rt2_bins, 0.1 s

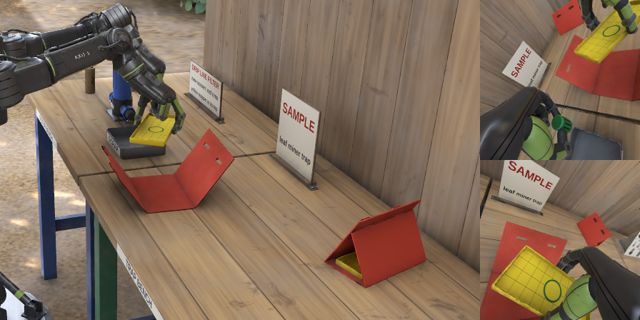R 558 128 185, 0 1 -100, 97 26 1, 78, tips 15 -8 124, 24 85 125, 6 85 125, -10 43 56, -22 42 51. L 417 322 175, 0 0 -100, -100 -3 0, 10, tips 17 -29 107, 18 -63 108, 6 -45 63, -10 -43 56, -22 -42 51. Base. Camera 1331 -1326 823, -33 86 -40, 92 39 7

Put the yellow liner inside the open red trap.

0 128 129 122 127 128 135 87 128 128 128 128 128 128 128 128 128 128 128 128 128 128 128 129 126 123 128 128 128 255 128 128 128 128 128 128 128 128 128 128 128 128 128 128 128 128 128 128
